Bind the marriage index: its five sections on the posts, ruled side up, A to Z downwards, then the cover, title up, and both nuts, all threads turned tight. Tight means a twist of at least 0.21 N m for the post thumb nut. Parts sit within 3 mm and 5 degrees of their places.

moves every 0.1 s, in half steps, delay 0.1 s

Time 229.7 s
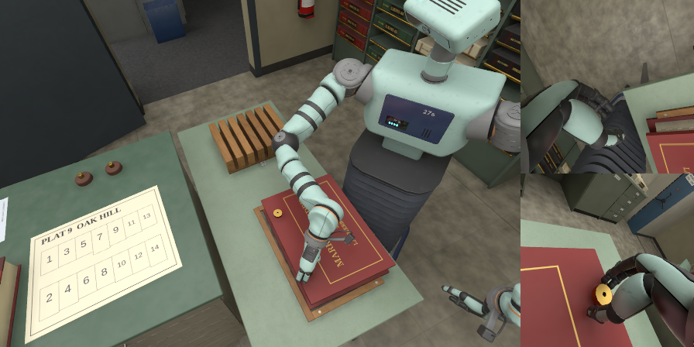C551 R517706320499600501449500414039t513514604i518565605m504565605e507663410 L597682296451561562438426525030t512482604i517440605m503440605e669623311

R497496505500410498500
R497496503500410498500
R499496502498410499500
R499496502498416499500
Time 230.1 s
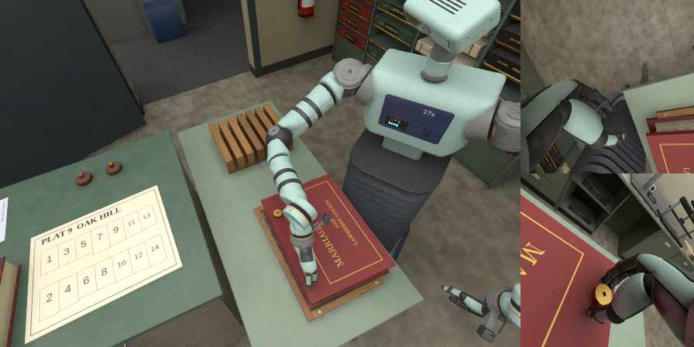C551 R517706320499600501517501401039t513514604i518565605m504565605e502661416 L597682296451561562438426525030t512482604i517440605m503440605e669623311

R500496502497448497500
R500496502500482498500
R501496504
hold
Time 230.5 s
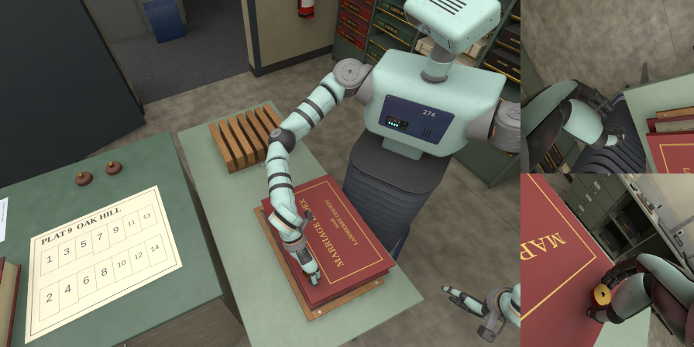C551 R517706320500600500547500412039t513514604i518565605m504565605e504661413 L597682296451561562438426525030t512482604i517440605m503440605e669623311

Rt500502500i500498500m500498500
R499498504t500507500i500496500
Rt500502500i500498500
R501498504t500505500i500495500m500495500
Rt500504500i500495500
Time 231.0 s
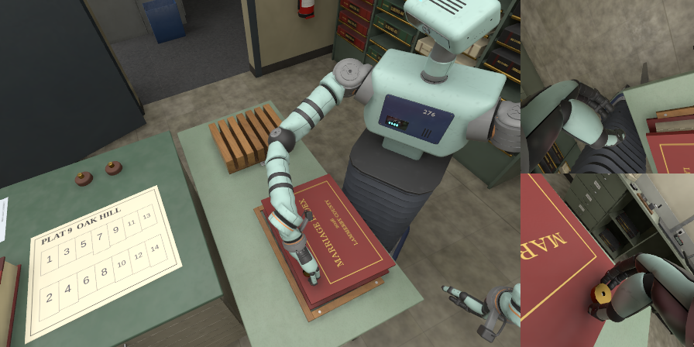C551 R517706321500600500547500412033t513518604i518562605m504563605e504661413 L597682296451561562438426525030t512482604i517440605m503440605e669623311

R501496504i500495500m500495500
Rt500504500i500495500m500495500
Rt500499500i499500500m500498500
Rt501510498i499492498m500497499
Rt502521493i499486495m500494497
